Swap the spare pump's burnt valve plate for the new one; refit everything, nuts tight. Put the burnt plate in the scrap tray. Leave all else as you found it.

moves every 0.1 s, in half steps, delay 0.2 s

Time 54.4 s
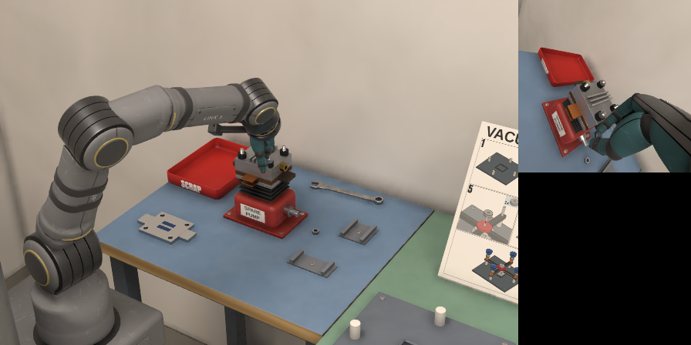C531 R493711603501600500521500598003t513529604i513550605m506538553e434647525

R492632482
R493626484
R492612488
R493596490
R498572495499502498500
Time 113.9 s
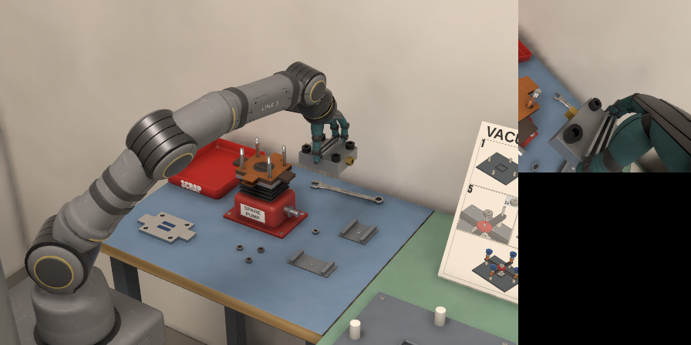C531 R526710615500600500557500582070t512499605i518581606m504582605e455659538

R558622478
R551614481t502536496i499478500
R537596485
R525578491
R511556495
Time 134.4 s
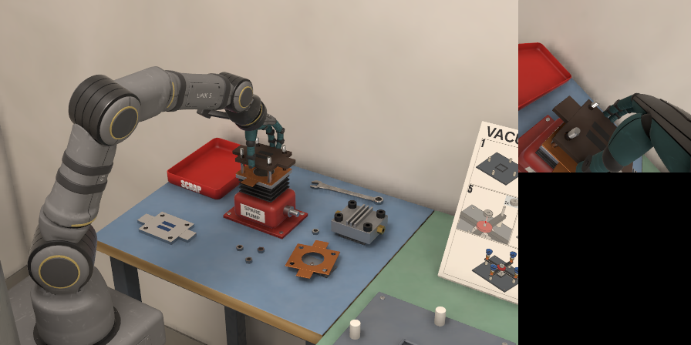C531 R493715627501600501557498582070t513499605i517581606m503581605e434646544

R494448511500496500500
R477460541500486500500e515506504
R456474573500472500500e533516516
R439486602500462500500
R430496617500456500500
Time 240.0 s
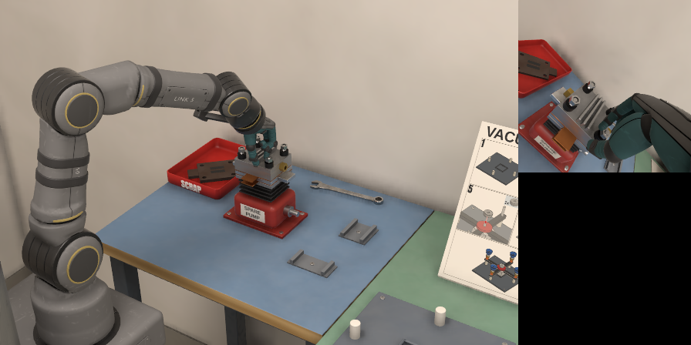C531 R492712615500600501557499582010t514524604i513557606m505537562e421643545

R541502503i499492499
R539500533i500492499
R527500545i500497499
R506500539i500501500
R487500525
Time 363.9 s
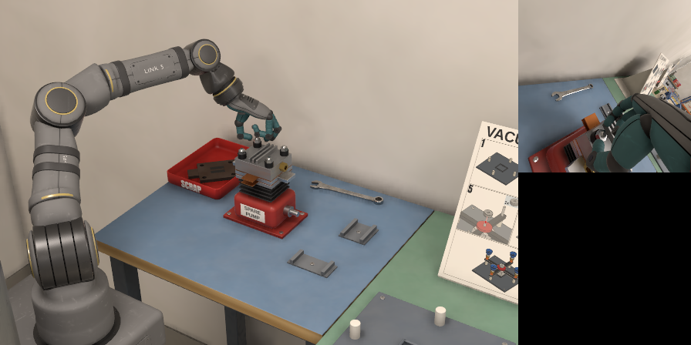C531 R491715637500600501598500478013t514522591i515557592m506537562e404670590

hold
R502484499t500497500i499503500
R500466496500496500500t499491500i498508500
R494442481500482500500i499508500
R485426461500464500500
R477420438500442500500
R470422419500424500500e464394371
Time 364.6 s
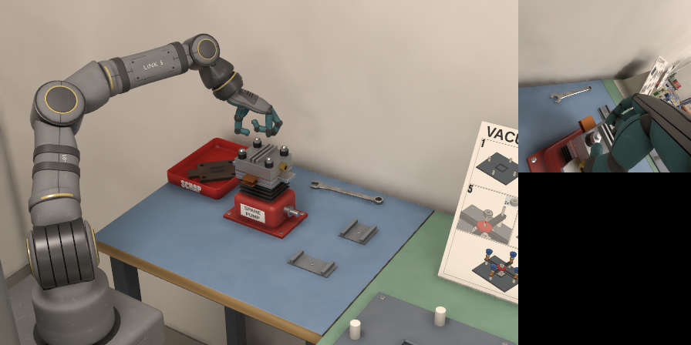C531 R491710637500600501598500481023t513515591i513563592m506537562e404668589

R466426410500414500500
R464432405498410501500
R464438405496408502500e499432342
R466444406496410502500e493460374
R469448413496416502500e486482414
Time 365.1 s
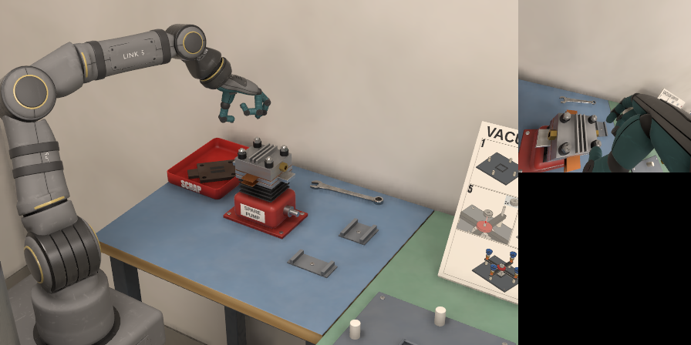C531 R484694622501600501596499528026t513513591i513566592m506537562e397649564

R472450423499426503500e481492447
R477454438501440502500e482498475
R484462455500454500500e486502493
R490474474500470500500e492502501
R496484486
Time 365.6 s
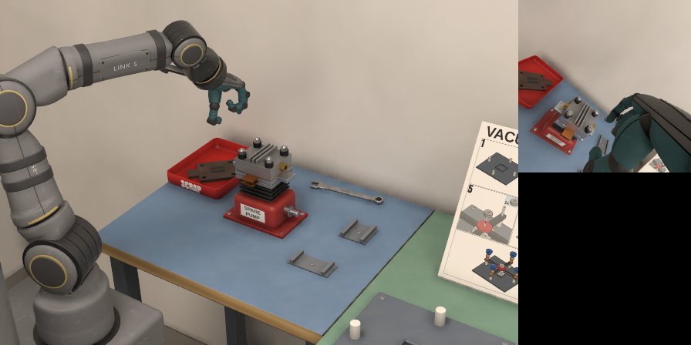C531 R478685606500600500567500574026t513513591i513566592m506537562e395644546

hold
hold
hold
hold
hold
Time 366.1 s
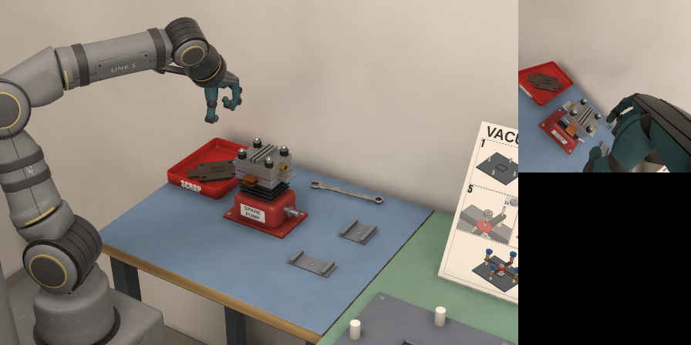C531 R476681602500600500557500582026t513513591i513566592m506537562e394644546

hold
hold
hold
hold
hold
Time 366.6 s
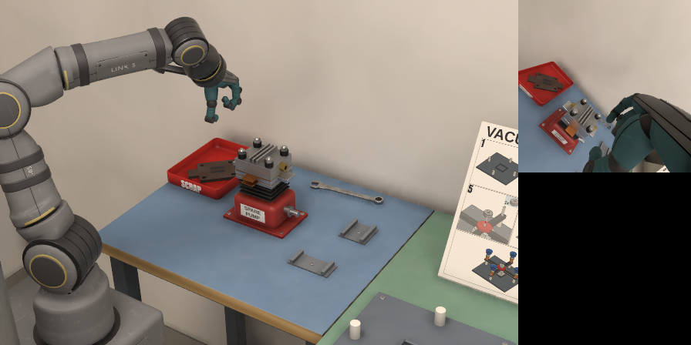C531 R476681602500600500557500582026t513513591i513566592m506537562e394644546

hold
hold
hold
hold
hold
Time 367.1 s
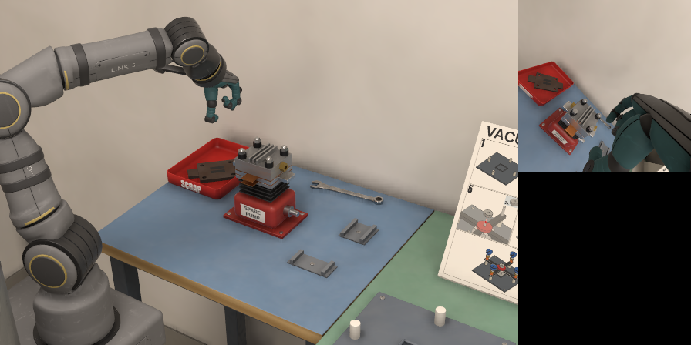C531 R476681602500600500557500582026t513513591i513566592m506537562e394644546

done
